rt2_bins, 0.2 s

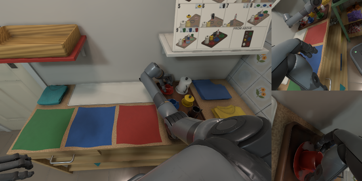R 525 -511 52, -50 -21 -84, 47 -88 -6, 67, tips 17 5 124, 27 88 125, 6 88 125, -13 41 66. L 312 280 238, 0 0 -100, -17 99 0, 96, tips 17 13 122, 29 -106 123, 6 -107 125, -18 -107 121. Base. Head -28 48. Camera 120 -37 660, 59 -31 -74, -47 -88 0

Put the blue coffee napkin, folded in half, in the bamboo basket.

0 128 129 131 128 128 128 78 128 128 128 128 128 128 128 128 128 128 128 128 128 128 128 128 128 128 0 128 128 128 128 128 128 128 128 128 128 128 128 128 128 128 128 128
